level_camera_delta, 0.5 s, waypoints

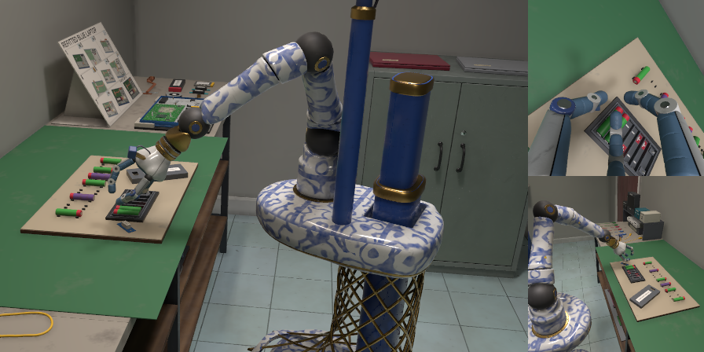R -316 626 1388, -69 71 -13, -30 -12 95, 27, tips 0 -22 147, 18 11 146, -19 11 147. Base. Camera 712, 2 37 93, 100 -5 0

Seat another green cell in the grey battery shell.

R462504507508500499504t500498500i502501500m498501500 B500500500
